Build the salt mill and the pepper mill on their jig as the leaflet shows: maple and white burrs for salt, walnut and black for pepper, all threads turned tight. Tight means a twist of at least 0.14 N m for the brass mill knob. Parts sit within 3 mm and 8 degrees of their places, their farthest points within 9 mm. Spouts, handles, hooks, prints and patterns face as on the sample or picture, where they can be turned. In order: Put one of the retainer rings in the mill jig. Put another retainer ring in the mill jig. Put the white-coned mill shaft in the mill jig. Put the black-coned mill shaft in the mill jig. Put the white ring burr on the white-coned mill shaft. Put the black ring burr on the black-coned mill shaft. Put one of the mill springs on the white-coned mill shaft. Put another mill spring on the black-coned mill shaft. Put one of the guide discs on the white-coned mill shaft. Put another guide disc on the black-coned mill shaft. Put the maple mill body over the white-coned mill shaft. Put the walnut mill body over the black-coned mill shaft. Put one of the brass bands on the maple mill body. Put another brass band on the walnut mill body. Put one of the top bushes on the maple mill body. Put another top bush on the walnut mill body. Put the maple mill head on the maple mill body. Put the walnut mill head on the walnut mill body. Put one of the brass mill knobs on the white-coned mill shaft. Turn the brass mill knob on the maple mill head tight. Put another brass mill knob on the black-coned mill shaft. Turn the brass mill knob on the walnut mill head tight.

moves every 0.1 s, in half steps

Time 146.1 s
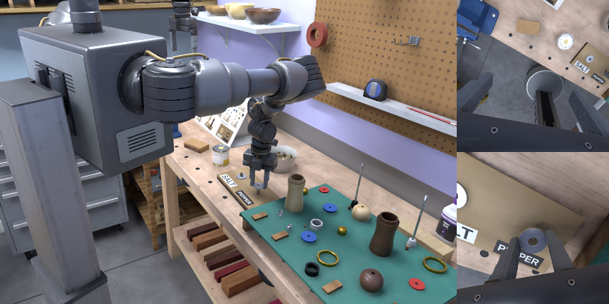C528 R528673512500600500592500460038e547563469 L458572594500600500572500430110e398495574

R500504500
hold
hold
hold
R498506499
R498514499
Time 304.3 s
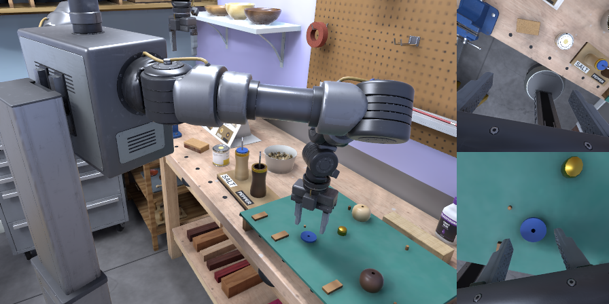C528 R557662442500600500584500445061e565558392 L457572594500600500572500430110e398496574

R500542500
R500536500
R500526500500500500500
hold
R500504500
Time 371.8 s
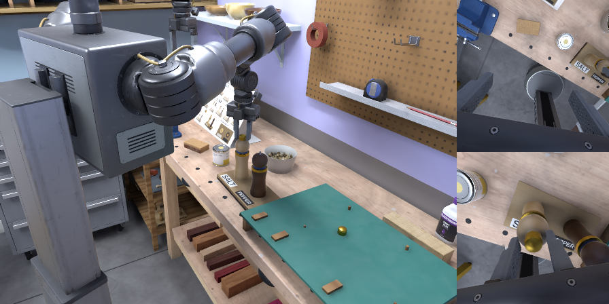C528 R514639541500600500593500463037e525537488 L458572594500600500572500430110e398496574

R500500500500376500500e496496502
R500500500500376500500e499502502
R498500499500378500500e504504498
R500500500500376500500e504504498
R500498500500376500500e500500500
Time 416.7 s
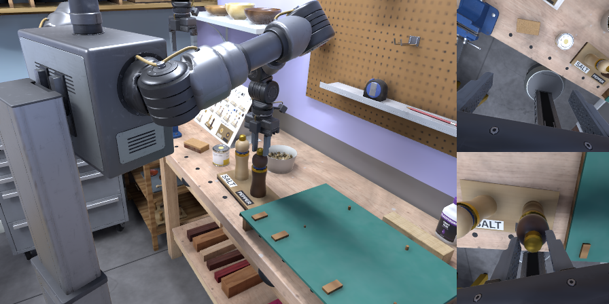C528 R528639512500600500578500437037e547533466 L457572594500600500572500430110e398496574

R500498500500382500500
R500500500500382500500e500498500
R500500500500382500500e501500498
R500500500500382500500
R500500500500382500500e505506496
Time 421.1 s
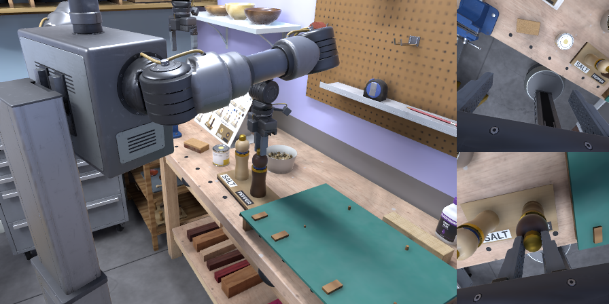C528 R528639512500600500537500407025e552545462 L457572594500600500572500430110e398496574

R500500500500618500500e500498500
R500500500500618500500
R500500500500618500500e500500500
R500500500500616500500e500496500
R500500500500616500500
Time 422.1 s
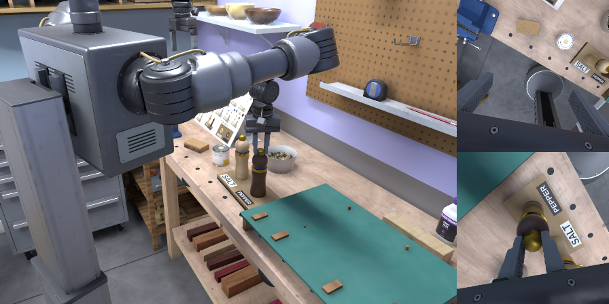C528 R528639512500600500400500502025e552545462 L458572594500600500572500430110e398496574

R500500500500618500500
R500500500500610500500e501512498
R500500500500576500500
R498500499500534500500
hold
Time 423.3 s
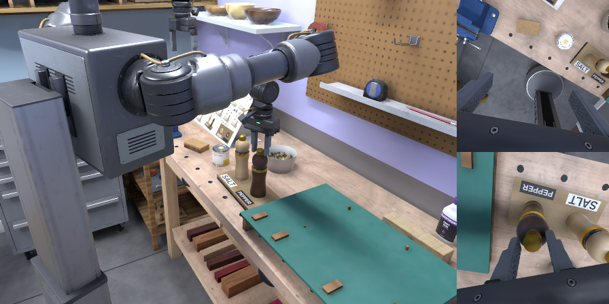C528 R528639512500600500420500560037e552546462 L458572594500600500572500430110e398496573

hold
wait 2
R500500500500456500500
R500500500500412500500
R500500500500386500500
R498500499500384500500e494476505
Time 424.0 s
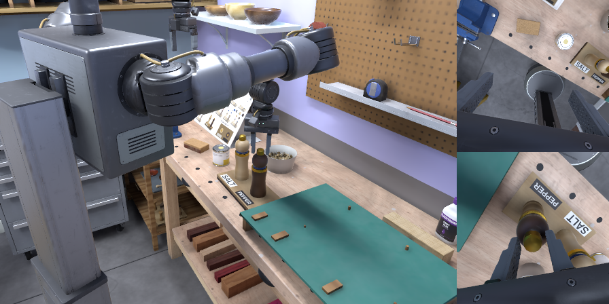C528 R528639512500600500400500509037e552545463 L458572594500600500572500430110e398496573

R498500499500384500500
R500498500500382500500
R500498500500382500500
R500498500500380500500e490472507
R500500500500382500500
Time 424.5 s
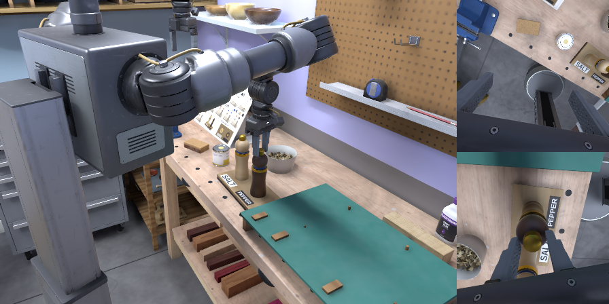C528 R527639512500600500430500429037e550539464 L458572594500600500572500430110e398496574

R500500500500380500500
R500500500500382500500
R500498500500382500500e490476507
R500500500500382500500
R498500499500382500500
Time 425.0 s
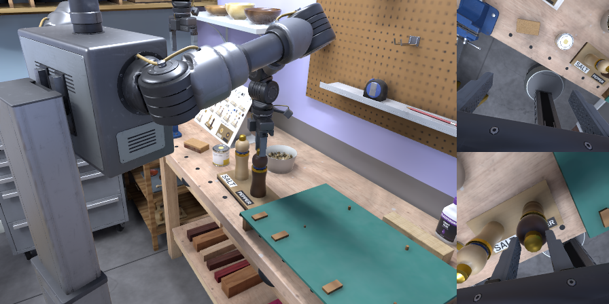C528 R528639512500600500530499405037e547534466 L458572594500600500572500430110e398496574

R500500500500382500500e497494500
R500498500500382500500
R500500500500382500500e502502497
R501500498500380500500
R501500498500382500500e501500498
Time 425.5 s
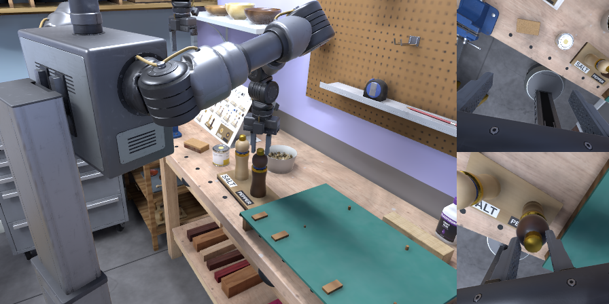C528 R528639512500600500596500473037e546533466 L458572594500600500572500430110e398496574

R500498500500382500500e500500500
R500500500500382500500
R500500500500384500500e504506498
R500500500500384500500
R500500500500382500500e500500500
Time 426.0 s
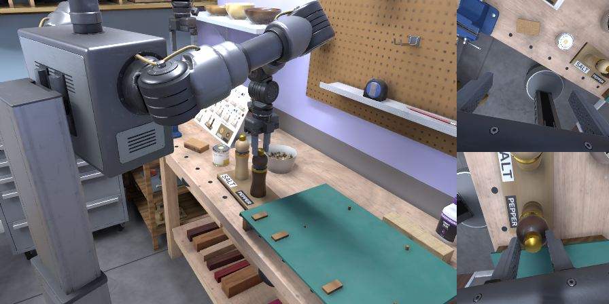C528 R528639512500600500576500565037e547533466 L458572594500600500572500430110e398496574

R500500500500382500500e500500500
R498500499500380500500
R500498500500382500500e502502497
R500500500500382500500
R500500500500384500500
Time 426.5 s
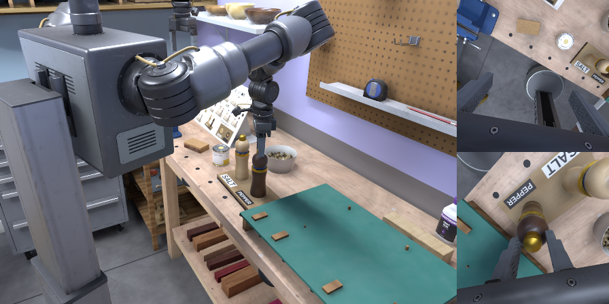C528 R528639512500600500488500599037e547533466 L457572594500600500572500430110e398496574

R500500500498388499500
R498498499498426499500
R498500499500466500500
hold
hold
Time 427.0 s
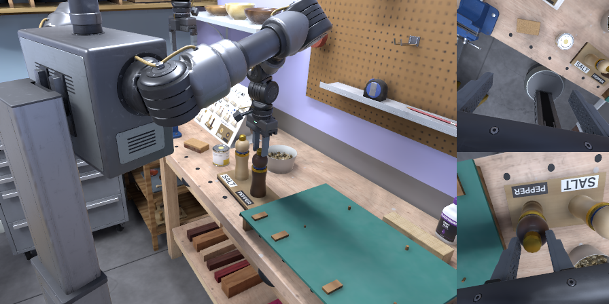C528 R527639512500600500447500585037e545530467 L457572594500600500572500430110e398496574

hold
R500498500500502500463
R500498500
hold
hold
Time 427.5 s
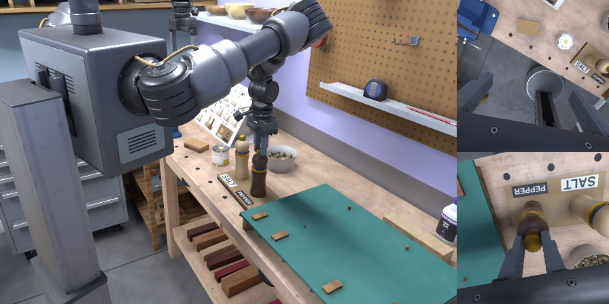C528 R528639512500600500448500585025e545530467 L458572594500600500572500430110e398496574

hold
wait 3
R500500500500542500500
R500500500500586500500
R500500500500614500500
R500500500500618500500
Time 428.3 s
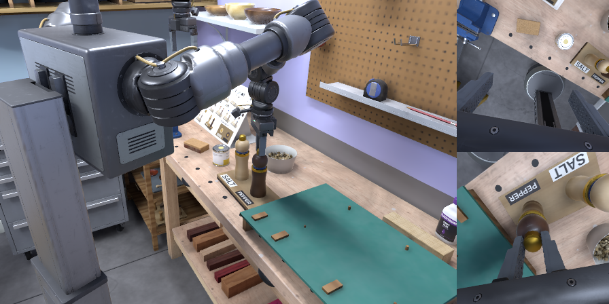C528 R528639512500600500490500600025e547533466 L458572594500600500572500430110e398496574

R500500500500618500500
R498500499500618500500
R498500499500616500500
R498500499500618500500
R500500500502618501500
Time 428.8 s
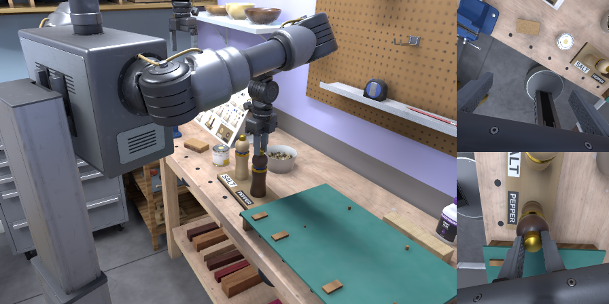C528 R528639512500600500578500563025e550539464 L458572594500600500572500430110e398496574

R500500500502618501500e506516495
R500500500500618500500
R498500499500618500500
R498500499500620500500
R500500500500618500500
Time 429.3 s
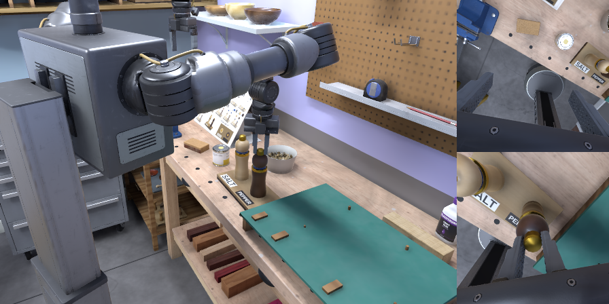C528 R528639512500600500595500470025e551544463 L458572594500600500572500430110e398496574

R500500500500618500500e504508498
R500500500500616500500e500496500
R500500500500616500500
R498500499500618500500e501500498
R500500500501620498500e501498498
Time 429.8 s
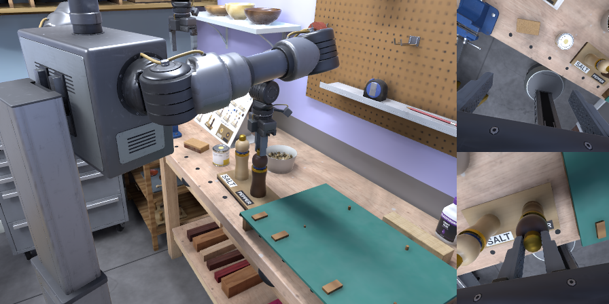C528 R528639512500600500529500404025e552545462 L457572594500600500572500430110e398496574

R500500500500620500500
R500500500500618500500e500498500
R500500500500618500500e500496500
R500500500500616500500
R500500500500616500500e500496500
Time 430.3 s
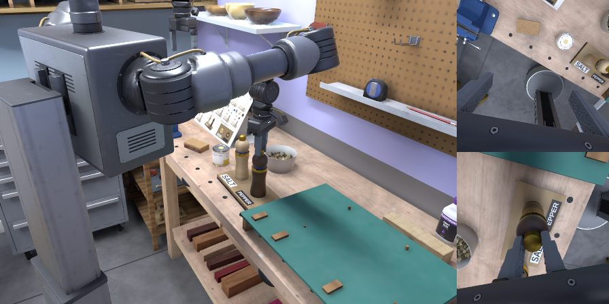C528 R528639512500600500436500423025e552545462 L458572594500600500572500430110e398496574

R500500500500618500500
R500500500500618500500e501502498
R500500500501620498500e497496500
R500500500500618500500
R500500500500618500500e499502502
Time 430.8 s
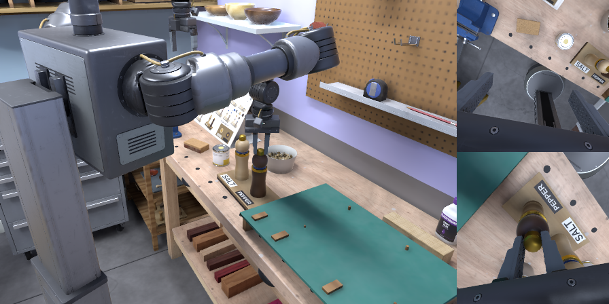C528 R527639512500600500401500511025e552545462 L457572594500600500572500430110e398496573

R500500500500610500500
R500500500500574500500
hold
hold
hold
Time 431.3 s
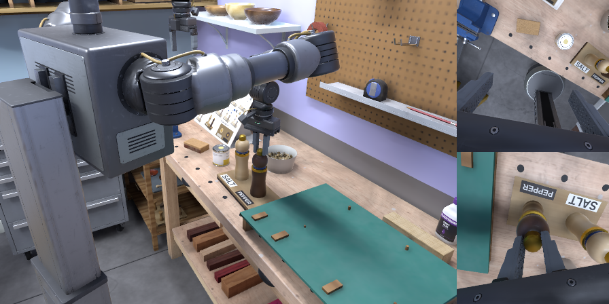C528 R528639512500600500420500559025e552547462 L458572594500600500572500430110e398496574

R500500500500500500512
hold
hold
hold
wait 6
R498500499500456500500
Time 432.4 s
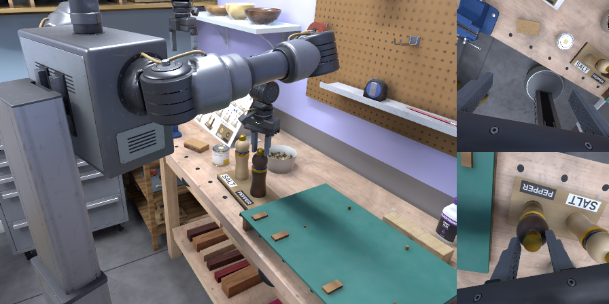C528 R528639512500600500420500559037e552547462 L458572594500600500572500430110e398496574

R498500499500412500500
R500498500500384500500
R500498500500382500500e494476505
R500498500500382500500
R500500500500382500500
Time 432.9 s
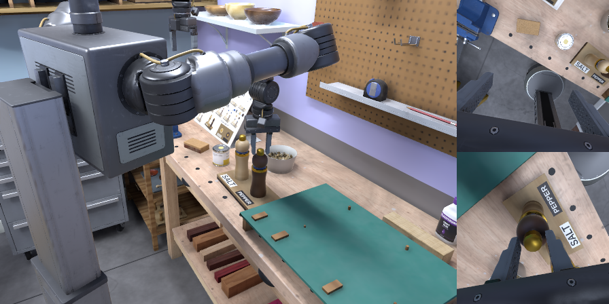C528 R528639512500600500402500479037e551543463 L458572594500600500572500430110e398496574

R500500500500382500500e490474507
R501500498500382500500
R500498500500382500500
R500498500500382500500
R500500500500382500500e488474509
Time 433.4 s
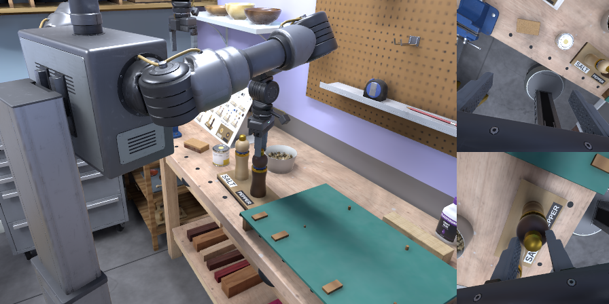C528 R528639512500600500463500407037e549537465 L457572594500600500572500430110e398496574

R500500500500382500500
R498500499500382500500
R498500499500382500500
R500498500500382500500e500498500
R500500500500390500500
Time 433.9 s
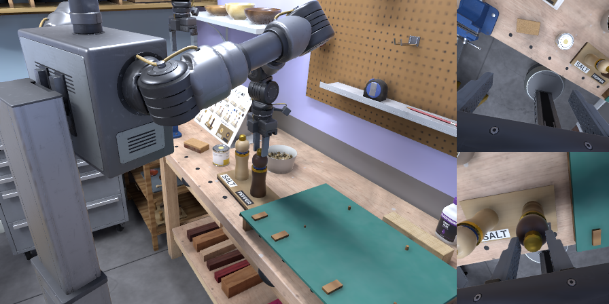C528 R527639512500600499558499418037e547533466 L457572594500600500572500430110e398496574

R500500500500428500500
R501500498500466500500
hold
hold
hold
R500500500500500500463
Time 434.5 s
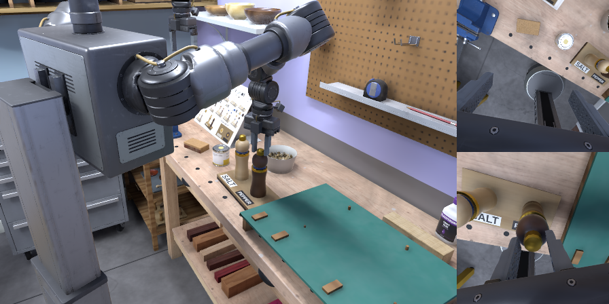C528 R528639512500600499581499441037e547533466 L457572594500600500572500430110e398496574

hold
hold
hold
hold
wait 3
R500500500502544501500
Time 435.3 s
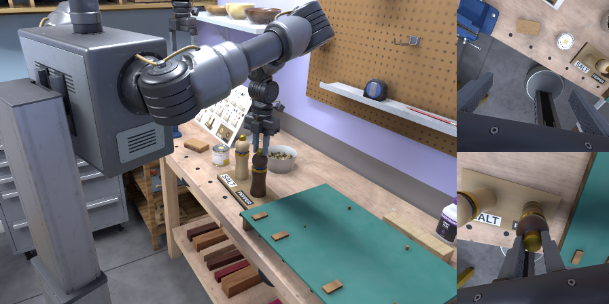C528 R528639512500600499581499441025e546533466 L458572594500600500572500430110e398496574

R500500500502588501500e506512495
R500500500500614500500
R500500500500614500500
R500500500500598500500
R500500500500582500500
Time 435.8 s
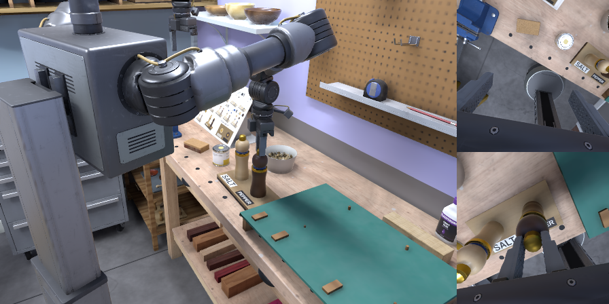C528 R528639512500600499514499401025e549537465 L458572594500600500572500430110e398496574

R500500500500572500500
R500500500501566498500
R500500500501544498500
hold
hold
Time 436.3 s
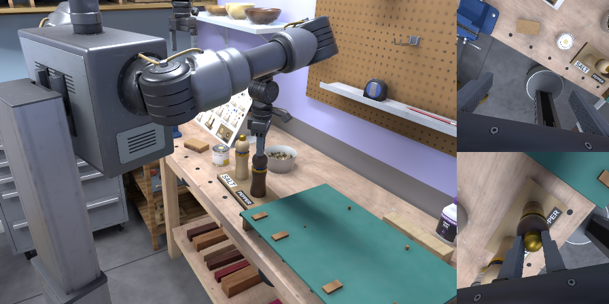C528 R528639512501600500472500404025e550540464 L458572594500600500572500430110e398496574

hold
R500500500500524500500
R500500500500546500500e500502500
R500500500500560500500
R498500499500560500500
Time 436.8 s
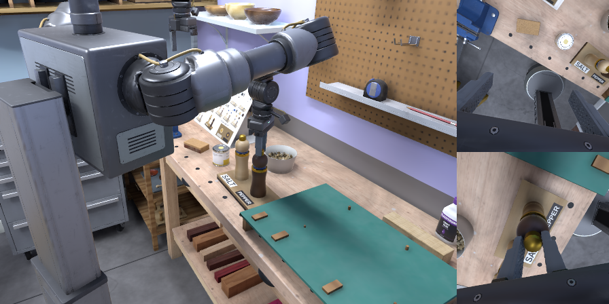C528 R528639512501600500451500413025e550540464 L458572594500600500572500430110e398496574

R498500499502560501500
R500500500502556501500
R500500500500538500500
R500500500500516500500
R500500500500488500500
